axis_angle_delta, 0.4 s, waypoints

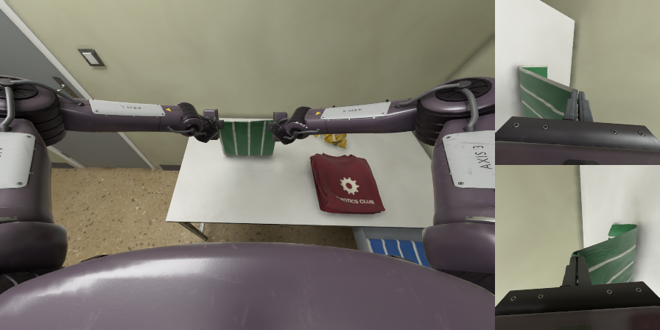R 688 -126 1107, 81 0 -58, -58 0 -81, 2. L 680 139 1126, 81 0 -58, 58 0 81, 2. Base. Head 0 57. Camera 128 0 1637, 54 0 -84, 0 -100 0

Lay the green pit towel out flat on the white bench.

right position: -6.0 0.0 -6.7; rotation: 0.00 1.00 0.03 4.5; gripper: 0.0
left position: -6.2 0.0 -6.9; rotation: -0.01 1.00 -0.02 4.4; gripper: 0.0
base: 0.0 0.0 0.0
